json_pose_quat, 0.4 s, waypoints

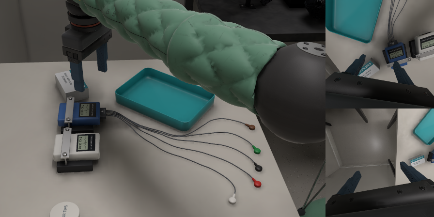R 741 -491 260, 0 0 -100, 0 100 0, 110. L 817 -171 91, -1 0 -100, 67 74 -1, 78. Camera 890 647 626, -22 -76 -61, -97 25 3
{"right": {"position": [0.741, -0.491, 0.260], "rotation": [0.001, 0.000, -1.000, -0.001], "gripper": 0.110}, "left": {"position": [0.817, -0.171, 0.091], "rotation": [0.006, -0.357, -0.934, 0.000], "gripper": 0.078}}

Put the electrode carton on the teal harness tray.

{"right": {"position": [0.741, -0.490, 0.260], "rotation": [0.000, 0.000, -1.000, 0.000]}, "left": {"position": [0.850, -0.242, 0.086], "rotation": [0.004, -0.563, -0.827, 0.000]}}
